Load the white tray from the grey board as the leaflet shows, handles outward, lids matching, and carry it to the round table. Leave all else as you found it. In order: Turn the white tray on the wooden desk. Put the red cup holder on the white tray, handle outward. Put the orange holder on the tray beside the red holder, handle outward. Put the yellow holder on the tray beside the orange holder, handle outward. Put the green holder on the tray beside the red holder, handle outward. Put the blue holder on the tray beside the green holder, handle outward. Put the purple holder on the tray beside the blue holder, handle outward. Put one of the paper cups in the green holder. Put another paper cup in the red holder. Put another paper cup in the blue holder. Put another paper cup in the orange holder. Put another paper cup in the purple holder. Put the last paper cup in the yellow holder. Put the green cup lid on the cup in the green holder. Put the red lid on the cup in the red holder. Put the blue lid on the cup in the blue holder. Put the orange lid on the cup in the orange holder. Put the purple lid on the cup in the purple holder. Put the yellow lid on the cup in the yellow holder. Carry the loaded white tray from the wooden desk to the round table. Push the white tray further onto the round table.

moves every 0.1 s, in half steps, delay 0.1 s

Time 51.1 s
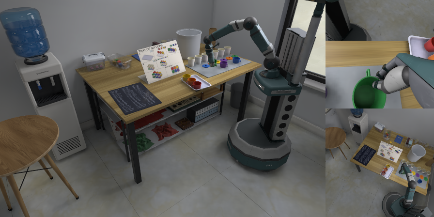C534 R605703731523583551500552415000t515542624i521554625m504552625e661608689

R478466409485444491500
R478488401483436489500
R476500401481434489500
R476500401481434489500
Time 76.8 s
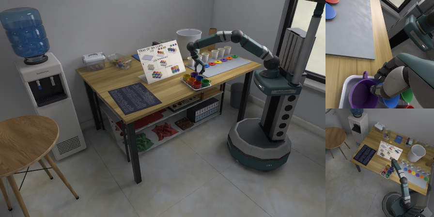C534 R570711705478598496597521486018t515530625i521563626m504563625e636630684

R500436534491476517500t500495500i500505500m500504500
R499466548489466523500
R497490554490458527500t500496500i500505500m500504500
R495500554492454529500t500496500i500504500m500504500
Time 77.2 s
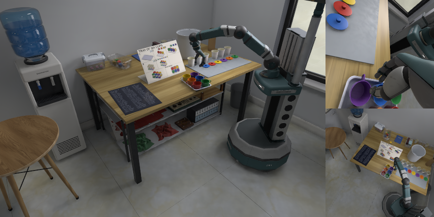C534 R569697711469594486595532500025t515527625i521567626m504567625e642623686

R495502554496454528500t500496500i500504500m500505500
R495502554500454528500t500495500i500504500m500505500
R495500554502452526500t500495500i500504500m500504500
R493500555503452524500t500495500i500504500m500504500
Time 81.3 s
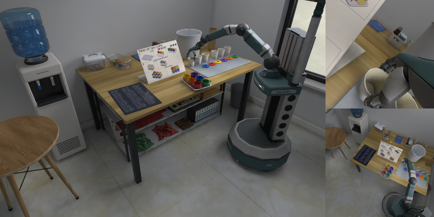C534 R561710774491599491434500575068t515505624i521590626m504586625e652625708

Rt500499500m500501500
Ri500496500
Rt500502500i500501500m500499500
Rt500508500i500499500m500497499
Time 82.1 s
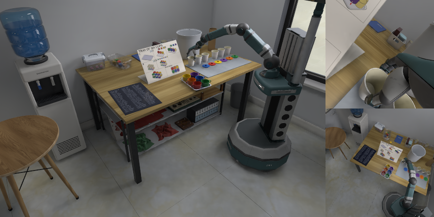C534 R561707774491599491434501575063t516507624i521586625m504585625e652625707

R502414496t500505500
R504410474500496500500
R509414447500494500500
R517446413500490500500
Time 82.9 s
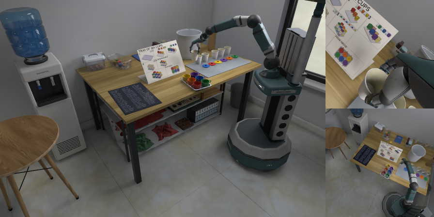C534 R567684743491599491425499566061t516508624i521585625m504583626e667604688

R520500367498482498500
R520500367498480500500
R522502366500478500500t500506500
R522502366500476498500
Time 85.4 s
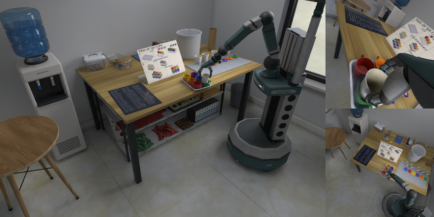C534 R580708671497599488403500526057t516510625i521583626m505582626e676597668

R500516500t500501500i500499500m500499500
Rt500499500i500501500m500501500
R502500500t500497500i500504500m500504500
Rt500495500i500506500m500506500
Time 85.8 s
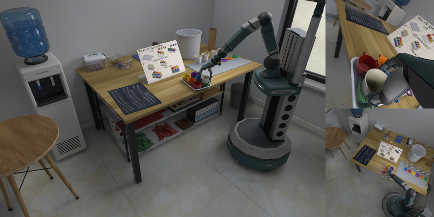C534 R581710671497599488403500526060t516509625i521584626m505583626e675598668

Rt500492500i500508500m500509500
Rt500494500i500505500
hold
hold
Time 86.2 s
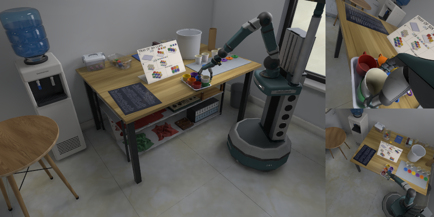C534 R581710671497599488403500526074t516502625i521591626m504592626e675598668

Rm500500499
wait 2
R498478500
R498456502
R501442514500504500500
R502440534500510500500i500501500
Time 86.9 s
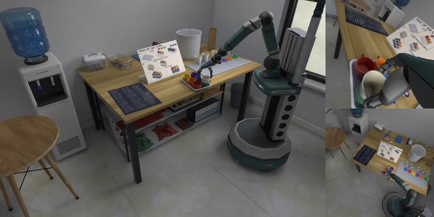C534 R580704672497599488403500526075t516502625i521591626m504592625e680596668

R501458574498518500500
R499482610498526500500t499499500m500501501
R500498628498530500500i500501500
R502500634500530500500i500502500m500502500
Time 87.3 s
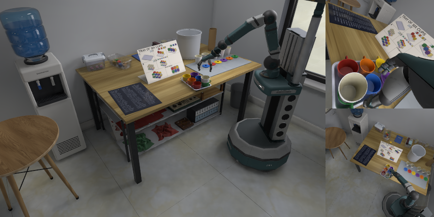C534 R580697689494599487409500541076t515501625i521592626m504592625e682596671

R505500636500530500500t500499500
R503502638500530502500
R503502640500528502500
R503500640500526500500t500499500i500501500m500501500
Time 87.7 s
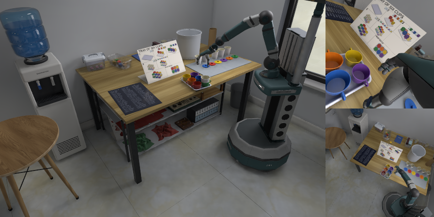C534 R580696717491599487420500560078t515500625i521594626m504594625e677598679

R505502640500526500500
R505502638500524502500t500499500i500501500m500501500
R505502638500524502500t500499500
R505502638500522502500t500499500i500501500m500501500
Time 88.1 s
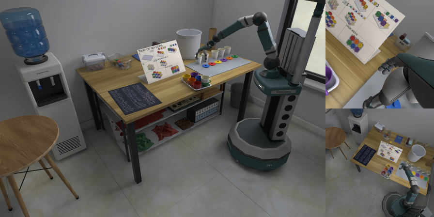C534 R580696745489599488432501574080t515499625i521594626m504594625e671603690

R504502634500520502500
R504502630502520502500t500499500i500501500m500501500
R504502620502518502500m500501500
R504506602502514502500
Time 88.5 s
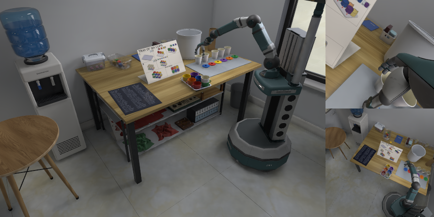C534 R580696772486598489444501583082t515498625i521596626m504595625e665611702

R505512574502510502500
R503518548502506502500
R502514526
R503506510500502500500
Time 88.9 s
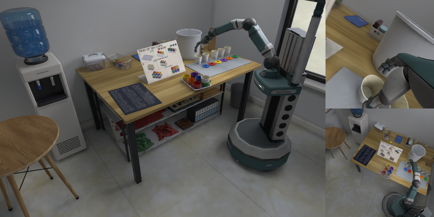C534 R580699785485598491449500586083t515498625i521596626m504596625e663616708

hold
hold
R500516500
R500532500i500501500
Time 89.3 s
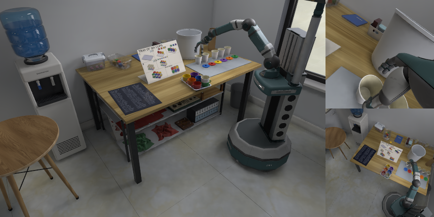C534 R580699787484598491450500587083t515498625i521596626m504596625e663617709

R500540500t500504500i500498500m500498500
R500538500t500503500
R500528500t500503500
R500520500t500500499
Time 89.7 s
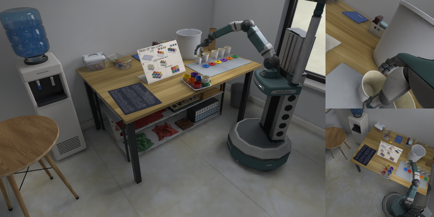C534 R580708787485598491450500587079t515501625i521594626m504594625e661620710

R500510500t500503500i500499500m500498500
Rt500499500m500499500
hold
hold
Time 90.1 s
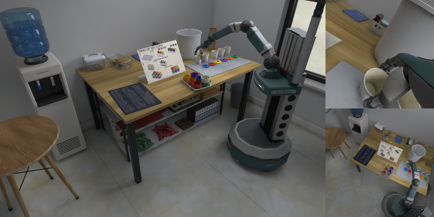C534 R580709787485598491450500587078t515500624i521593626m504593625e661620711

R500500500t500505500i500496500m500495500
Rt500505500
R500502500i500496500m500495500
Rt500504500i500496500m500495500
Rt500504500i500496500m500495500
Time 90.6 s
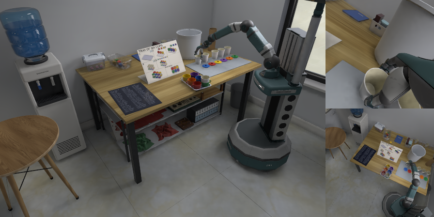C534 R580710787485598491450500587068t515505624i521588626m504587625e661620711

Rt500504500i500496500m500495500
Rt500499500i500501500m499500500
Rt500504500i500499500m500499500
Rt500506500i500498500
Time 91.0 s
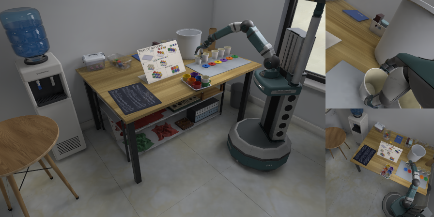C534 R580710787485598491450500587066t515505624i521587626m504586625e661620711

R500496500
R500476500i500497500m500497500
R500454500t500505500i500496500
R500428500
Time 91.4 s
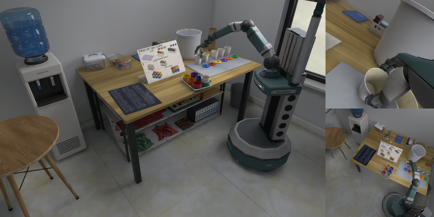C534 R580705787484598491450500587063t515507624i521586626m504585625e662619710

R500412494m500497500
R496406468500496500500
R490418437500490500500
R486452403500486500500
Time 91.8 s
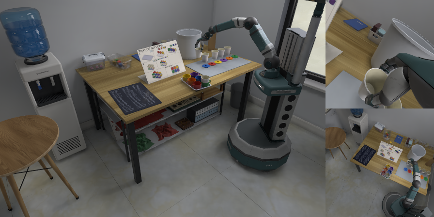C534 R579686780485598491447500585062t515508624i521585626m504584626e666611703

R480482377500482500500t500506500m500497499
R480498367500480500500
R480500365498478498500
R477500363498478498500
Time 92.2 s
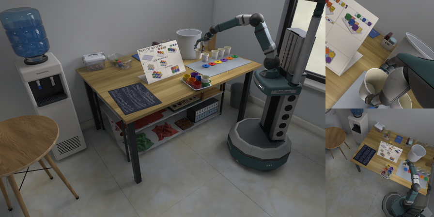C534 R576684753486598489436500576061t515508624i521585626m504584625e671603690

R475502361498476500500
R477502361500476500500
R477500361498474500500
R477500359498474498500i500497500m500497500
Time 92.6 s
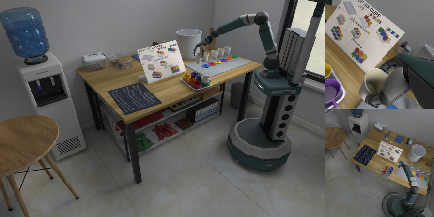C534 R572684725488598487423499564060t515509624i521585626m504584625e675599679

R475502359498474500500
R475502359498472500500
R477500357498472500500
R477500357498472500500
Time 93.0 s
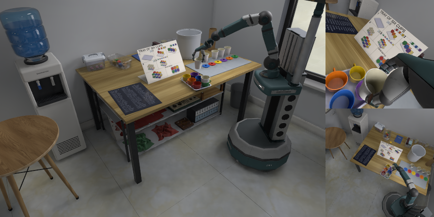C534 R568684699491598485413500550060t515509624i521584626m504583625e677597674

R477500359498472500500
R480504373498474500500
R483506391498478500500
R487514419498484500500t500506500i500497500
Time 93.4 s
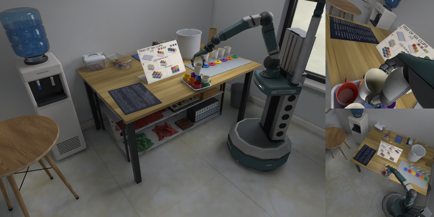C534 R564684673494598484405500532059t515509624i521584626m504583625e676597668

R491522446498490500500
R496518472
hold
R500500496
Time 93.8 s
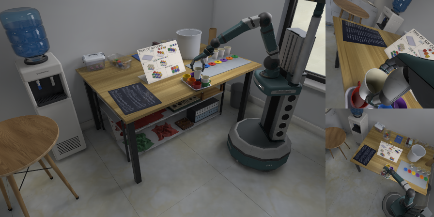C534 R563688664495598483404500526058t515510624i521583626m504583625e674598666

hold
hold
hold
R500520500
R500542500
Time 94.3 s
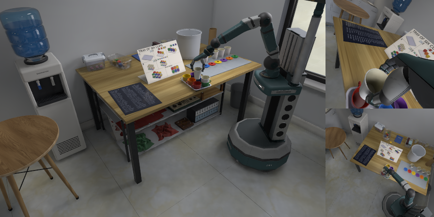C534 R563688663495598483404500526058t515510624i521583626m504583625e674598666

R500562500
R502570500
R502566500
R500556500
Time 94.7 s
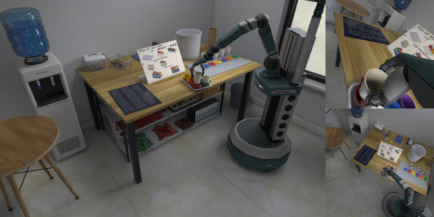C534 R563701663495598483404500526058t515510625i521583626m504583625e667601666

R500542500
R500532500t500504500m500497500
R500516502t500501500i500499500m500499500
Rt500499500i500501500m500501500
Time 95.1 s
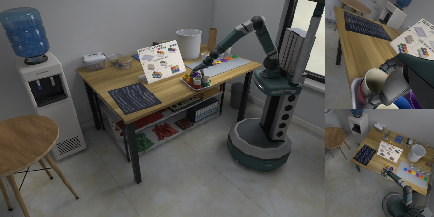C534 R563710663495598482404500526058t515510625i521583626m504583625e663603666

Rt500497500i500504500m500504500
Rt500495500i500506500m500506500
Rt500492500i500507500m500508500
Rt500494500
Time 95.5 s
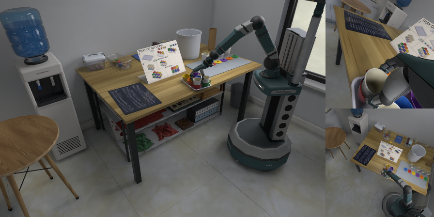C534 R563710663495598483404500526066t515507625i521588626m504587625e663603666

Rt500497500m500503500
hold
hold
R500478500
R502454502
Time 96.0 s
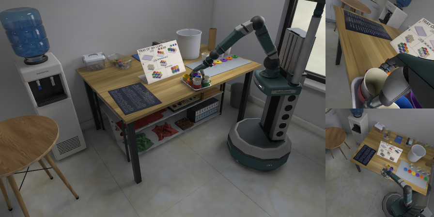C534 R563710663495598483404500526074t515502625i521591626m504591625e663603666

R507438520500502500500
R511438545502508500500t500499500i500501500m500501500
R521460583502514498500
R531486614504520498500
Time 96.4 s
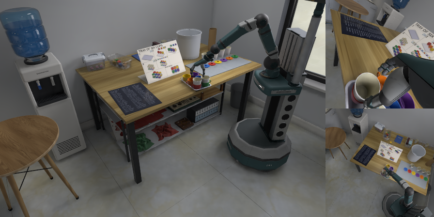C534 R564698668494598483404499529074t515502625i521591626m504591625e670600667

R534498632504522498500
R535500638504524498500t500499500i500501500m500501500
R537502638506522498500
R539502642506522498500i500501500m500501500
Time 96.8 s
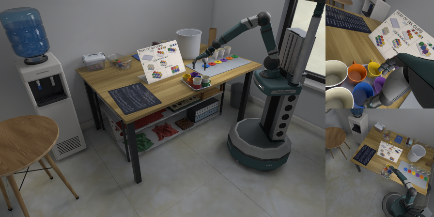C534 R572696697493599487411500546076t515501625i521592626m504592625e675598674

R539500642504524498500m500501500
R537500642504524498500t500499500i500501500m500501500
R537500642504522498500m500501500
R539502642506522498500i500502500m500502500
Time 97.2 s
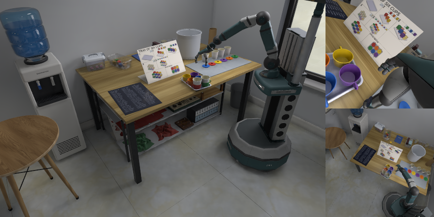C534 R579696726493599490420500560078t515500624i522593626m504593625e675599682

R541502642504520498500m500501500
R541500642504520496500t500499500m500501500
R539500642504518496500m500501500
R539502642504518498500t500499500i500501500
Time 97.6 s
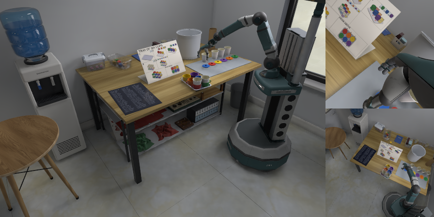C534 R587696755494600494430501572081t515499624i522595626m504595625e672603692

R539502640504518498500
R539502638504516498500t501499500m500501500
R536502624504512498500
R533504608504510498500
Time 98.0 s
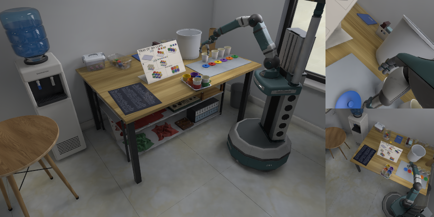C534 R594696783496600496440501580083t515498624i522596626m504596625e670610705

R525512581502508498500
R515518553
R508512526502502500500
R505504510
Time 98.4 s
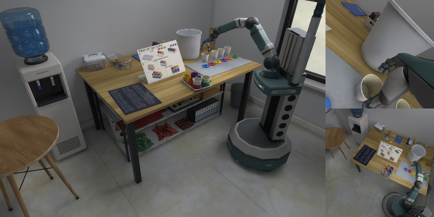C534 R598699797498600497443501582083t515498624i522596626m504596625e669615711

hold
hold
R500516500
R500532500t500501500i500501500
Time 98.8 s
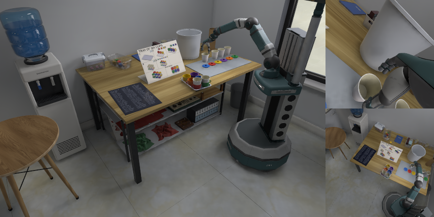C534 R598699799497600498444500583083t515498624i522596626m504596625e669616712

R500540500i499500500
R500536500t500503500i500497500m500497500
R500528500t500504500i500498500m500498500
R500520500t500501500i500498500m500498500
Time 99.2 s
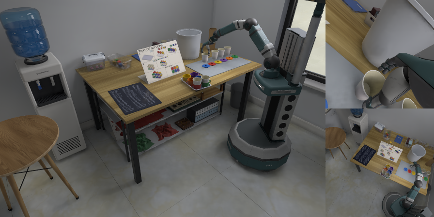C534 R598707799497600498444500583082t515499624i521596626m504596625e668618714

R500510500t500504500m500499500
Rt500499500
hold
hold
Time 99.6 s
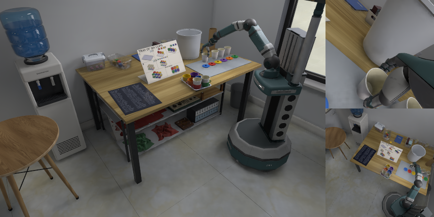C534 R598709799497600498444500583078t515501625i521594626m504593625e667619714

R500500500t500504500i500497500m500495500
R500502500
Ri500497500m500495500
Rt500504500i500497500m500495500
Rt500504500i500497500m500495500
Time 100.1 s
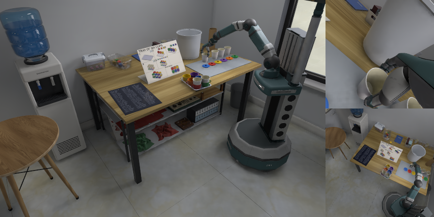C534 R598710799497600498444500583069t516505624i521590626m504588625e667619715

Rt500504500i500497500m500495500
Rt499499500i500497500m500501500
Ri500496500m500501500
hold
R500496500i500501500
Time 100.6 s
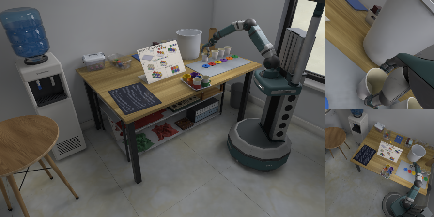C534 R598710799497600498444500583067t515505624i521587626m504587625e667619715

R500476500t501505500i500499500m500498500
R500452500t501507500
R500426500t500506500
R500408494t500505500i500496500m500497500
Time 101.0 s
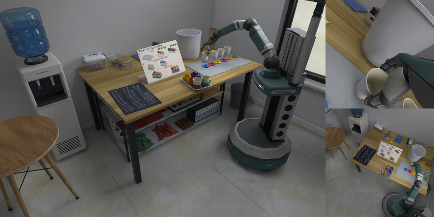C534 R598703799497600498444500583065t515507624i521587626m504586625e669616712

R492406464500496500500
R482420431500490500500
R474454397500484500500t500505500
R468484376500480500500
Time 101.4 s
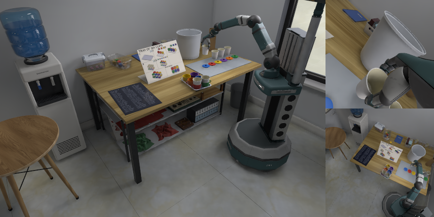C534 R597686791497600498441500581063t515507624i521586626m504585626e672610705

R464498366498478500500
R463502364498478498500
R463502364498476500500
R461500360498476500500
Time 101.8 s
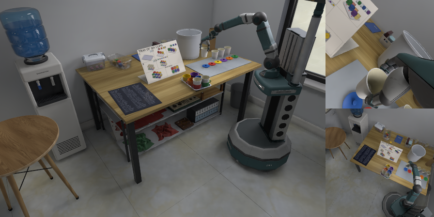C534 R590684764498600498429500571062t515508624i521585626m504585626e676602691

R459500358498474500500t500505500i500496500m500497500
R461502360498474500500
R461502360498472500500
R461500358498472500500
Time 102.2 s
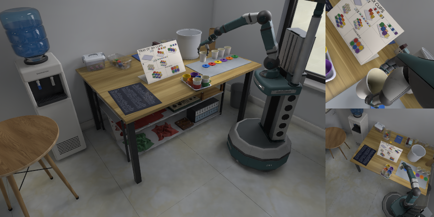C534 R582684732498600498416500554061t515508624i521584626m504584626e680597679

R461502358498472500500
R461502360498472500500
R464504370498474500500t500506500m500498499
R469506388498476500500
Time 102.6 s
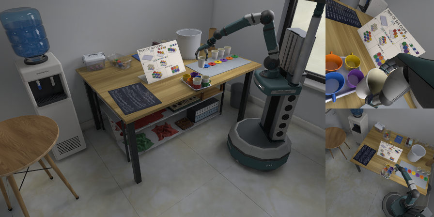C534 R576684707499600497407500538061t515508624i521584626m504584626e680596674

R477514415500482500500
R485522445498490500500
R492518470498496500500
hold
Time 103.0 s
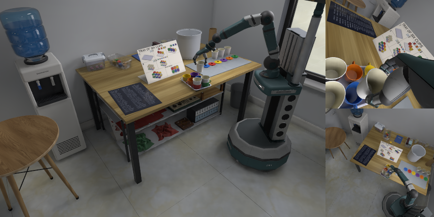C534 R571687689499600497403500525060t515509624i521584626m504583625e678597671

hold
hold
R500520500
R500542500
